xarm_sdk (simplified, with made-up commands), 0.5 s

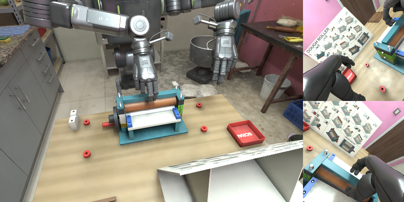R 487 -12 1053, 0 0 -100, 100 -2 0, 40, tips 15 19 124, 23 74 125, 6 74 125, -10 41 66, -22 40 59. L 474 244 1087, 0 0 -100, -93 36 0, 86, tips 15 4 124, 24 -97 126, 7 -97 125, -10 -41 66, -21 -39 59. Base. Camera 966 -115 1429, -75 17 -64, 23 97 -1
right.set_servo_cartesian([487.2, -11.7, 1053.2, -180.0, -0.1, 88.7])
right.set_gripper_position(350)
right.move_thumb(15.3, 19.5, 124.3)
right.move_index(23.3, 73.8, 125.0)
right.move_middle(6.5, 74.3, 124.8)
right.move_ring(-9.9, 40.6, 65.7)
right.move_little(-21.7, 39.6, 59.3)
left.set_servo_cartesian([473.7, 243.9, 1087.0, 179.9, 0.0, -110.8])
left.set_gripper_position(761)
left.move_thumb(14.8, 3.9, 124.2)
left.move_index(23.9, -97.2, 125.5)
left.move_middle(6.8, -96.8, 125.3)
left.move_ring(-9.6, -40.5, 65.7)
left.move_little(-20.9, -39.4, 59.1)
base.move(0.0, 0.0, 0.0)

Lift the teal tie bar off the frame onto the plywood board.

right.set_servo_cartesian([487.1, -11.5, 1049.1, -179.9, -0.1, 89.2])
right.set_gripper_position(351)
right.move_thumb(15.4, 19.3, 124.3)
right.move_middle(6.5, 74.3, 124.6)
right.move_ring(-9.9, 40.6, 65.8)
right.move_little(-21.6, 39.6, 59.4)
left.set_servo_cartesian([472.9, 244.5, 1086.8, 179.9, 0.0, -111.0])
left.set_gripper_position(756)
left.move_thumb(14.9, 3.3, 124.1)
left.move_index(23.8, -96.8, 125.4)
left.move_middle(6.7, -96.6, 125.3)
left.move_ring(-9.7, -40.6, 65.6)
left.move_little(-20.7, -39.4, 59.3)
base.move(0.1, -0.1, 0.0)
